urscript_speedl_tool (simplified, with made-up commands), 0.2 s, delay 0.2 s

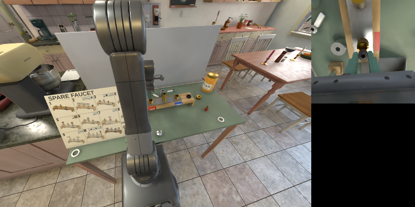R -44 508 571, 0 100 0, 25 0 -97, 21. Base. Head -14 46. Camera 662, 0 72 70, 100 0 0

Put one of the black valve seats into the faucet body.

speedl(in_tool([0.012, -0.001, 0.034, 0.00, 0.00, 0.00]), a=5)
rq_move(255)
set_base([0.000, 0.000, 0.00])
set_head([0.00, 0.00])
